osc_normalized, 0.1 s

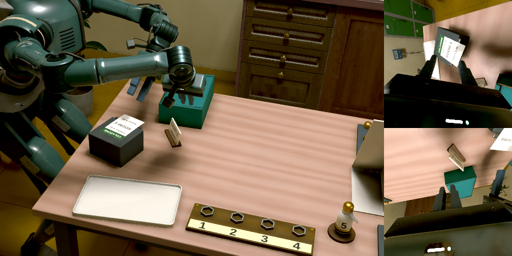R 562 -263 176, 3 53 -85, -100 5 0, 13. L 402 -229 150, -28 -65 -71, 24 66 -71, 54. Base. Camera 781 -1567 977, -13 82 -56, 98 18 4

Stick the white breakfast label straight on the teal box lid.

[0.000, 0.000, 0.000, 0.000, 0.000, 0.000, 0.77, -0.002, 0.001, -0.010, 0.000, 0.000, 0.000, 0.01, 0.000, 0.000, 0.000]
